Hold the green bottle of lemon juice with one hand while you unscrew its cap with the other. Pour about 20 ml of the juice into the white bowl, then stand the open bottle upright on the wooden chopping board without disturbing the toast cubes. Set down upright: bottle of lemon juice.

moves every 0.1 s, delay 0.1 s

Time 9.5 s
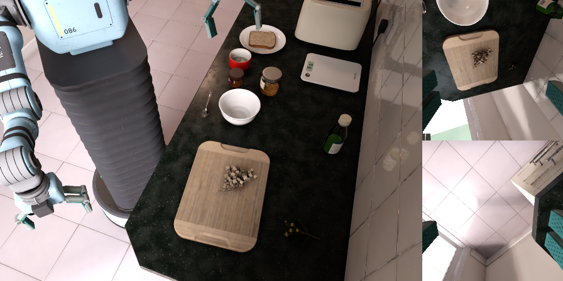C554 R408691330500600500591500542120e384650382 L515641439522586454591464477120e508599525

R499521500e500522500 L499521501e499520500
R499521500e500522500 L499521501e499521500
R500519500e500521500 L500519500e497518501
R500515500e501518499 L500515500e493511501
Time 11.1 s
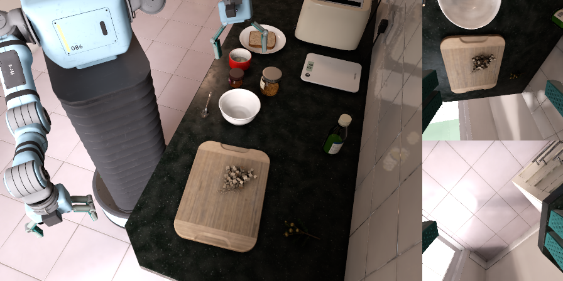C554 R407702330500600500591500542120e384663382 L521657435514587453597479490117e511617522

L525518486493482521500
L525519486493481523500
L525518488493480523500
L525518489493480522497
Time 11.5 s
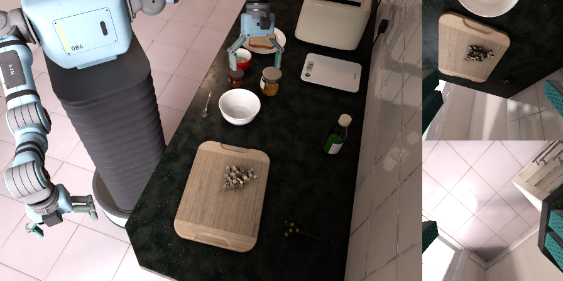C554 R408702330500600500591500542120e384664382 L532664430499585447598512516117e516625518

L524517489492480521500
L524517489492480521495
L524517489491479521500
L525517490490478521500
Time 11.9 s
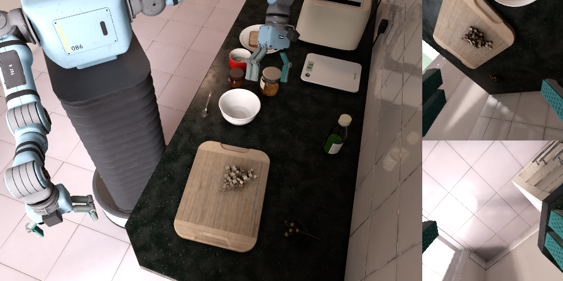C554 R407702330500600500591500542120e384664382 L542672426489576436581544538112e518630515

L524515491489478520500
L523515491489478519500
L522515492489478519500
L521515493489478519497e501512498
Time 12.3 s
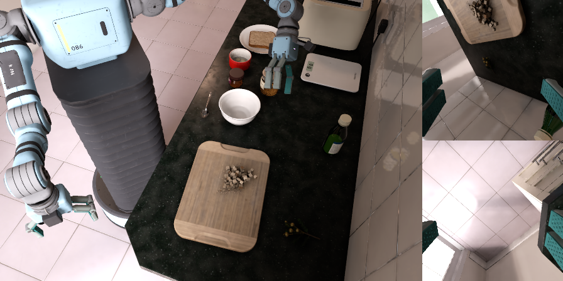C554 R408702330500600500591500542120e384664382 L551678422489562422550571550112e520637514

L520514493489478519500
L518513494489478519497e500527503
L516512495488479520500e498526505
L515511495488479520500e498514504
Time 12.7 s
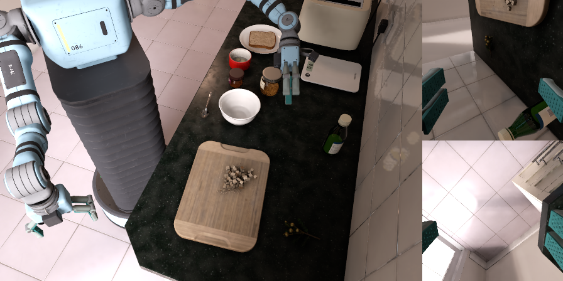C554 R407702330500600500591500542120e384663382 L558684420499547412512588547107e520645515

L515511497489479520500e498506503
L513510498489478520500e499509502
L512509498489479520500e497512504
L511508499489479520496
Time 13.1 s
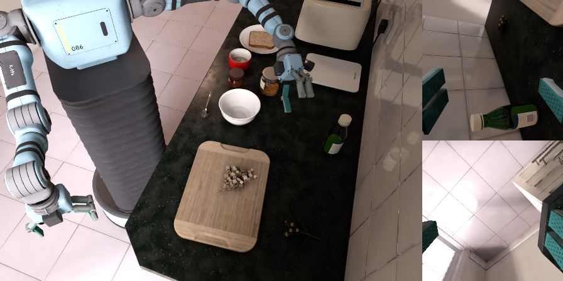C554 R408702330500600500591500542120e384664382 L564688419514534407474592530107e519650516

L511510500489479521500
L511508501489479522495
L511508501489480522500
L510508502490480521500
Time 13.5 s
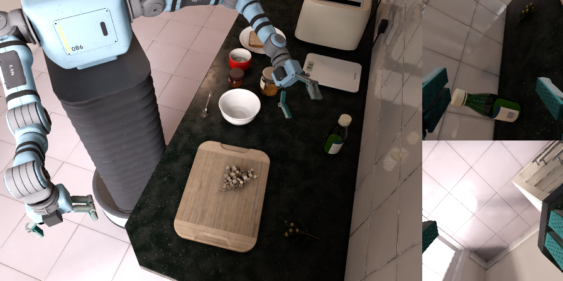C554 R407702330500600500591500542120e384664382 L569692419532527409441581504102e518656518

L509507501490480521500
L509507502490480521500
L509507502490481521497
L509508503490481521500
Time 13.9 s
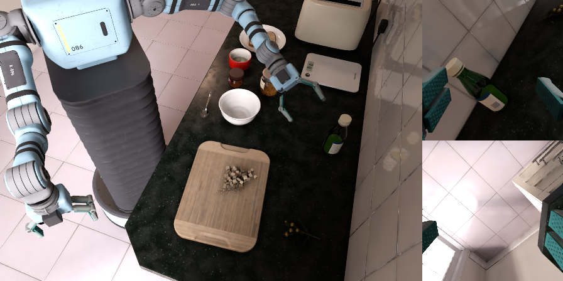C554 R407702330500600500591500542120e384664382 L573695419548527417423558474100e516664518

L509509503491481522500
L509509503491480522500
L509509503491481521500
L508508503492482520497
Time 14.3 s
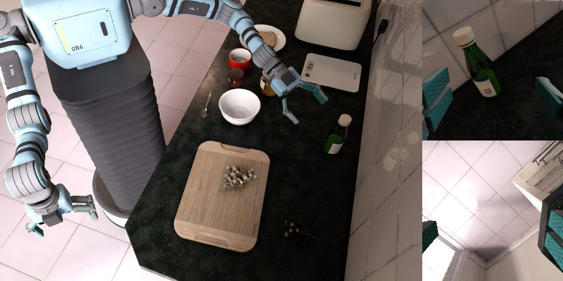C554 R407702330500600500591500542120e384664382 L577699421561534428420527446099e514672516

L507508502494484517500
L506507501496487514500
L506506500497491510500
L505504499498494506500
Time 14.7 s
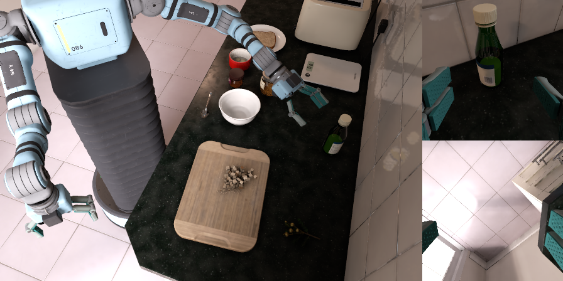C554 R407702330500600500591500542120e384664382 L580703421566544438430504428096e513678510

L503502500499497503500
hold
hold
L499500500
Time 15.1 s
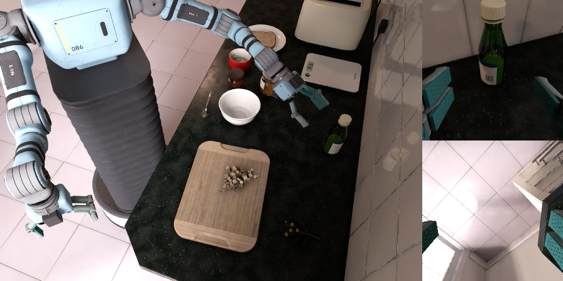C554 R407702330500600500591500542120e384664382 L581703421566545440433500426096e513680508

hold
L502501497
L506504494500500500495
L512508489
L518511485500500499493
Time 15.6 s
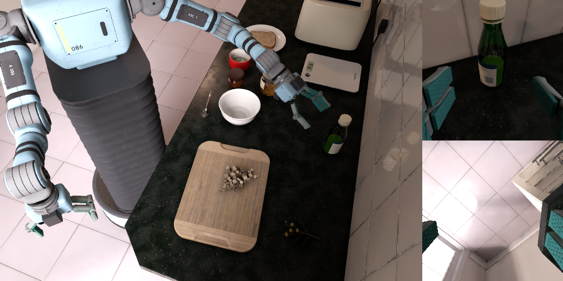C554 R407702330500600500591500542120e384664382 L582705420566546440433500426091e512682505

L523515480
L525517477500499499496
L525517477500499500500
L522515479500499500496
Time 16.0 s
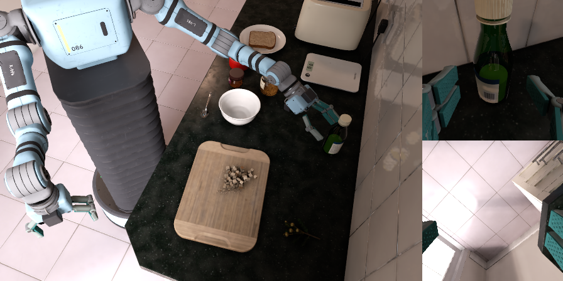C554 R408702330500600500591500542120e384664382 L592711411566545440433500426082e510687490

L518512483
L514509487500499499496
L510506492
L506504495
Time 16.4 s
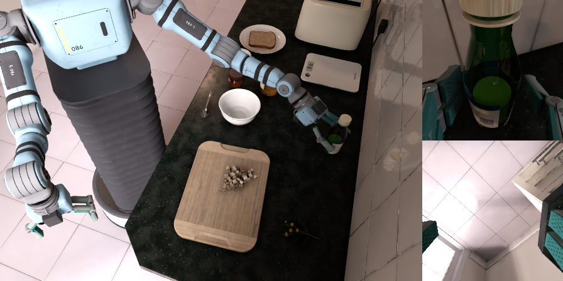C554 R407702330500600500591500542120e384664382 L599716404566545440433500426074e511683473

hold
hold
hold
L500499500500500500468
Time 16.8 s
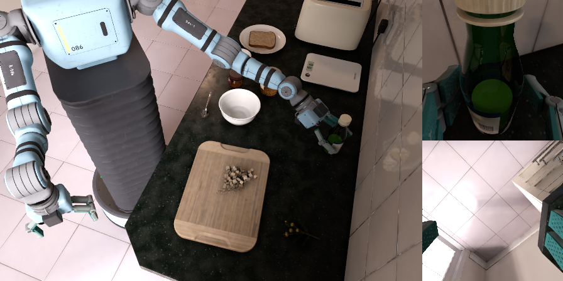C554 R407702330500600500591500542120e384664382 L600717403566545440433500426074e511681469

hold
L500500500
hold
hold
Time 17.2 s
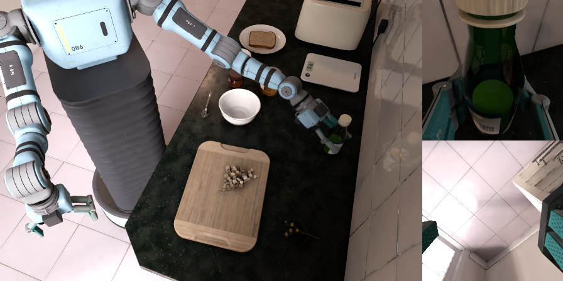C554 R407702330500600500591500542120e384664382 L600716403566545440433500426052e511680469

hold
hold
hold
R503498502501503499500 L498495499501501500500
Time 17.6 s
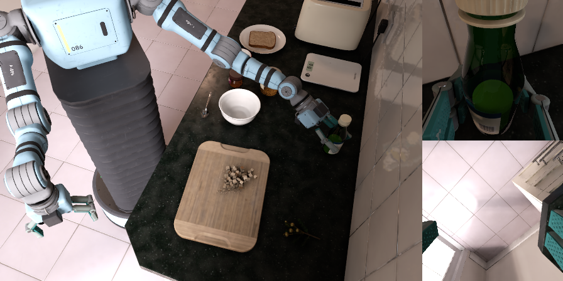C554 R407702330500600500591500542120e384664382 L600716403566545440433500426052e511680469

R507497503503506498495 L495491496502502499500
R512494505505509497500 L489486490504506497500
R515492507506512496490 L482485485506509495500
R520489510507517495500 L474484480507513494500
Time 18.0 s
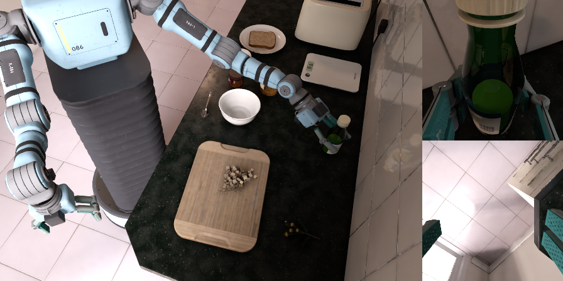C554 R411701331503600505595496532113e385660381 L597713401564546439429505430052e511682470

R524488512509521494495 L469485476507515493500
R527486513510524493500 L465485474508517493500
R530484514510525492495 L463485474508517494500
R530484514510525493500 L462484475507517494500
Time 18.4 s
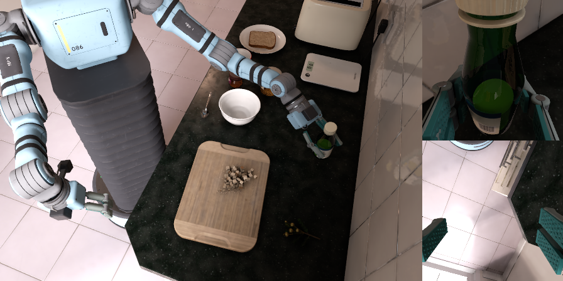C554 R422696336514598515599486501102e387651381 L585708391556548432418520446052e509685471

R531483514511525492494 L460483475507518493500
R532483514512525492500 L457484475507518493500
R533483513512525492495 L456485476507518493500
R533482512513525492500 L455487477508518493500
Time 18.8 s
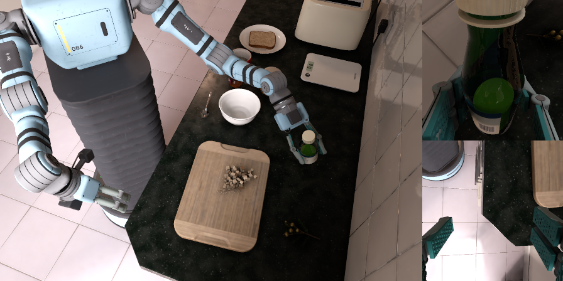C554 R435689342530593522591479464091e389645382 L568702381544551426411533469052e506688469

R533482512513525491495 L454488477508518493500
R533482512513525491500 L452489477508517493500
R532484512513523492495 L453491479507516492500
R531484512513523492500 L452493480507516492500
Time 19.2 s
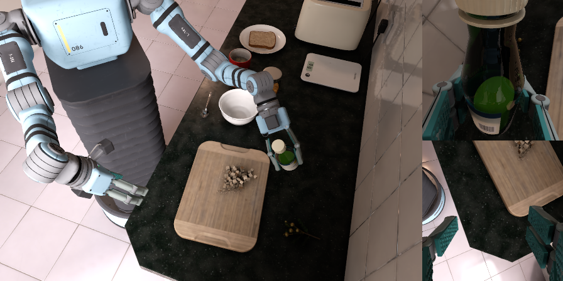C554 R449682347547585524570480431081e391648383 L550698373532556424411545495052e502690464

R530484512513524492495 L451495480507517492500
R529484512513525493500 L450496480507517491500
R527485511513524493494 L450497482506516490500
R525486510512523493500 L448498483506516490500
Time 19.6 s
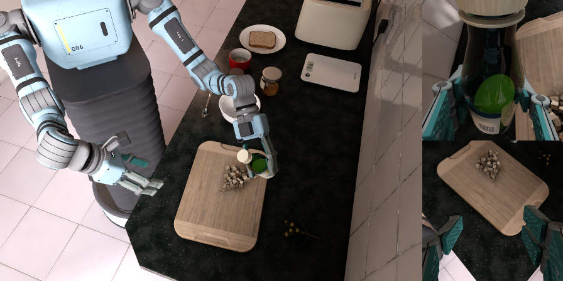C554 R461675351562576519540490409070e395655386 L530696365523560423419555519052e494693455

R520488509511521493495 L448498484506516491500
R517490508509518494500 L450499484506516492500
R514493505507514494495 L454499486505515492500
R511496504505509496500 L463500490503511494500
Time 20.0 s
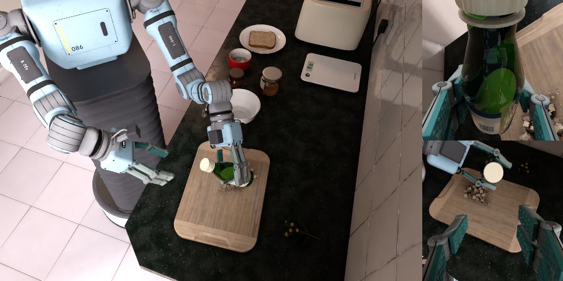C554 R470671354573568510513501401059e398663390 L510696359515564425433563539052e482695447

R508499502503505497500 L474500494502508497500
R504500502 L487499497
R501500501501501499500 L495499499500502500500
hold
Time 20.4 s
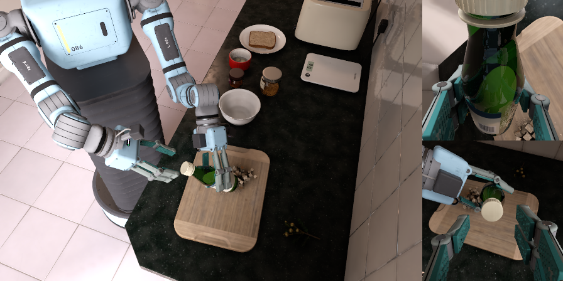C554 R472671355576565508506505400056e400665392 L501696356511565425440564547052e475695443

hold
hold
hold
hold
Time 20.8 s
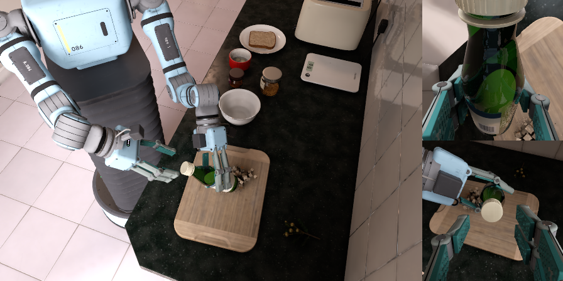C554 R472671355576565508506505400056e400665392 L501697356511565425440565547052e475695443

R499499501
hold
hold
hold
R502501501499500500497
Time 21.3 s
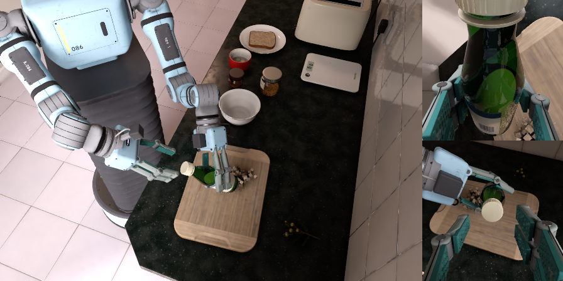C554 R472670355576565508506505400056e400665392 L501697356511565425440565547052e475695443

R505503501499500501495
R509507502
R512510502500500500497
R513511503
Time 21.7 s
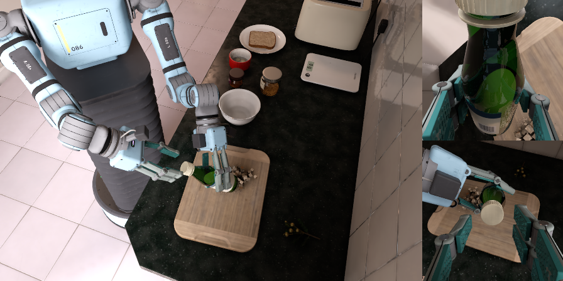C554 R475673356575565507506505400049e401665393 L501696356511565425440565547052e474695443

R512510502500501500497
R510508502
R506505501 L499498501
R503502501
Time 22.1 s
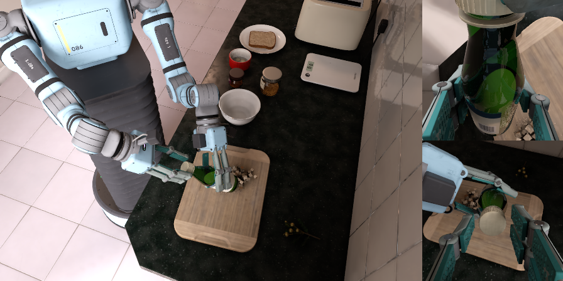C554 R480677356575566507505505400045e403664395 L501697356511565425440565547052e474695443

hold
hold
R499499501500500500476
hold
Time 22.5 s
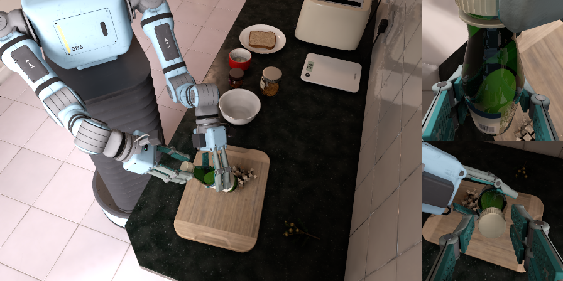C554 R481677356575565507505505400045e403664395 L501696356511565425440565547052e474695443

hold
hold
hold
hold
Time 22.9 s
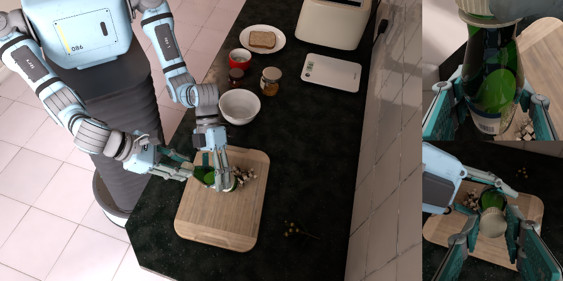C554 R480677356575565507505505400031e403664395 L501696356511565425440565547052e474695443

R499500500498498500500
R500500500490492499500
R499500500481483498500
R499499501469474497500
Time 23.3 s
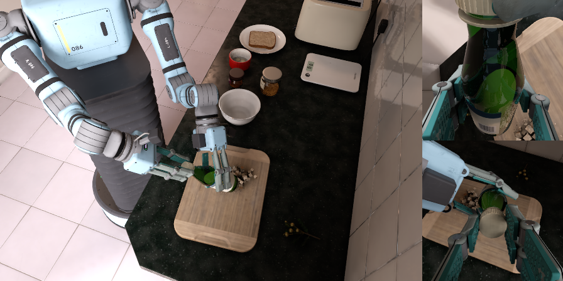C554 R480677356575565507512497401031e403664395 L501696356512564424439565546052e474696443

R499499500461467496500
R499499500458464495500
R499499500457463495500
R499499500456463495500
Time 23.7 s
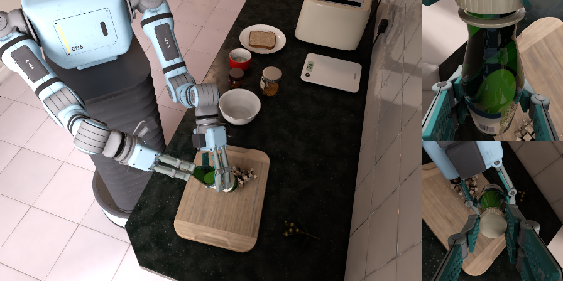C554 R480677356576565507551448432031e403665395 L501696356511565425440565547052e474695443

R499499500458464496500
R499498500458464495500
R499498500458464495500
R499498500457463495500
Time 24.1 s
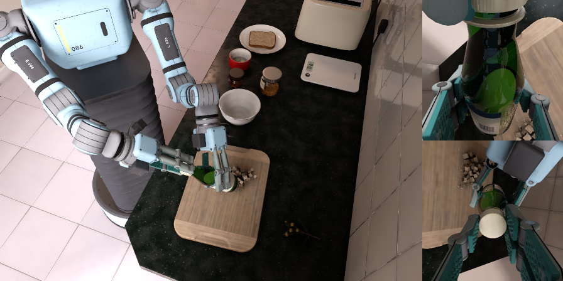C554 R480677356576565508565424505031e403665395 L501696356511565425440565547052e474695443

R499498500457464495500
R499498500457464495500
R499498500458465495500
R499498500458464495500
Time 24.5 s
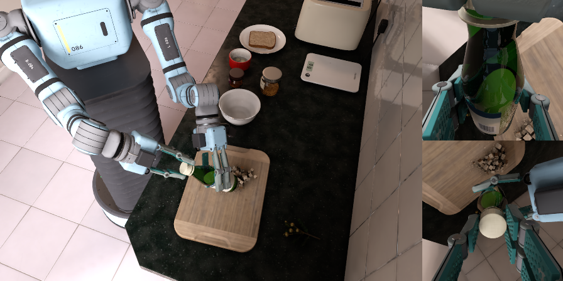C554 R480677356576565508538446575031e403664395 L501696356511565425440564547052e474695443

R498498500458464495500 L500500501501500499500
R498498500458464495500
R498498500457464495500
R499498500457463495500 L500500500
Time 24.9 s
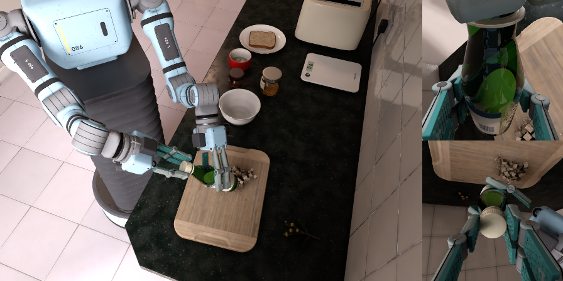C554 R480677356576565508488501599031e402664394 L501696356511565425440564547052e474695443

R499498500457464495500
R498498500458464495500
R498498501458464495500
R498497500457464495500
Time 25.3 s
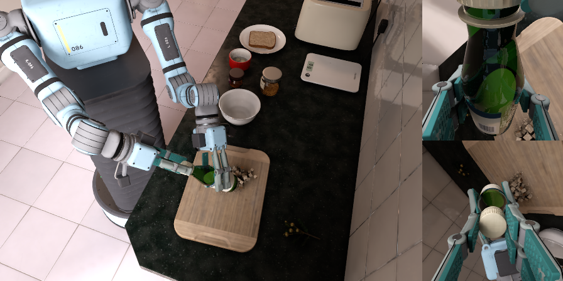C554 R480677356575565508445555563031e402664394 L501696356511565425440564547052e474695443

R498498500458464495500
R498498500458464495500
R498498500459464495500
R498497500463468496500
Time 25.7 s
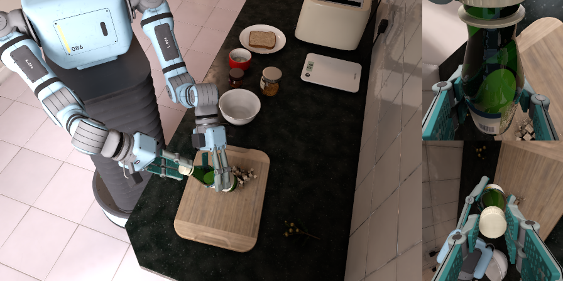C554 R480676356575565508436576488031e402664394 L501696356511565425440565547052e474695443

R498497500469474497500
R498498501481484498500
hold
hold
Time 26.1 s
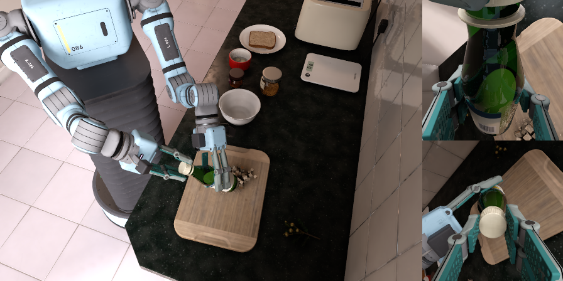C554 R479676356575566508449565444031e403664394 L501696356511565425440564547052e474695443

R498498500
R499499500500500500500
hold
R499499501
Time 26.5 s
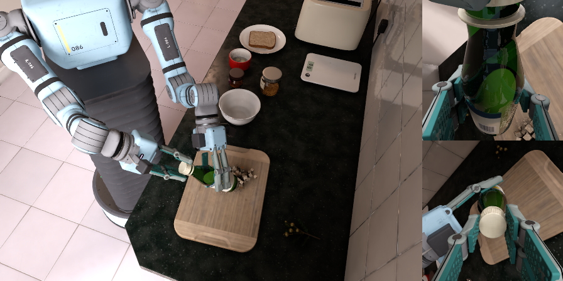C554 R480676356575566508449565443031e403664394 L501696356511565425440564547052e474695443

R499499501
R499499501500500500500
R499499500
hold
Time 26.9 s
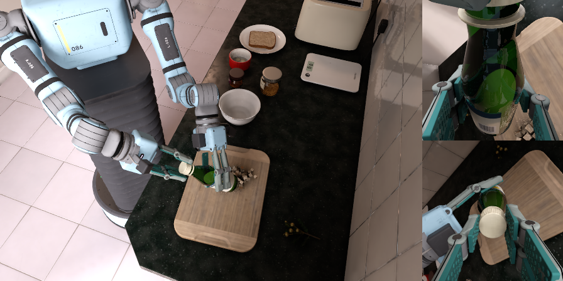C554 R480676356575566508449564443031e403664395 L501696356511565425440564547052e474695443

R499499500
R499499501500500500512
hold
hold
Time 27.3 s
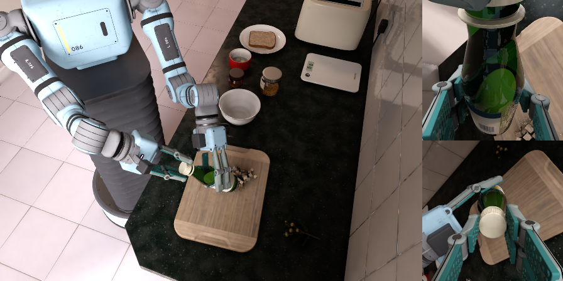C554 R480676356575566508449564443034e403664394 L501696356511566425440564547052e474695443

hold
hold
R499499500506506500500 L499498501499500500500
R498498500515514501500
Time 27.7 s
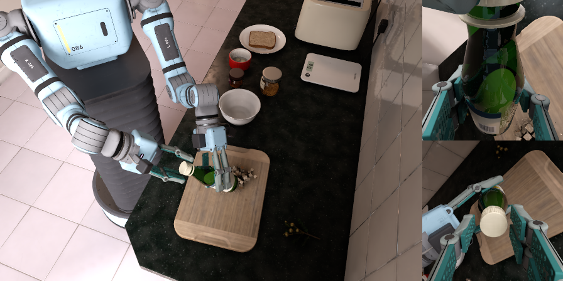C554 R480676356575566508449565444043e403664395 L501696356511565425440565547052e474695443

R498499500526522503500 L500499501
R499499501535530504500
R500500501539534504500
R500500501541536504500
